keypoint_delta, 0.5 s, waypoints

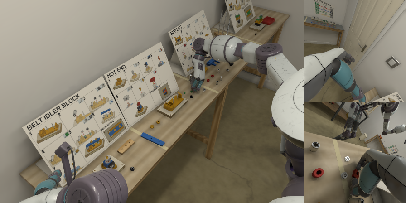R 242 1015 1301, -34 94 -2, 4 -1 -100, 19, tips 24 30 133, 25 85 135, 9 54 93. L -286 593 347, -42 61 67, 74 -19 64, 119, tips 21 14 152, 30 -130 154, 6 -130 154. Base. Camera 1017, 0 65 76, 100 0 0

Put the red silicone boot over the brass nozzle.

R500501500500500497500500506t500502500i501495500m500500500 L500500501 B500500500
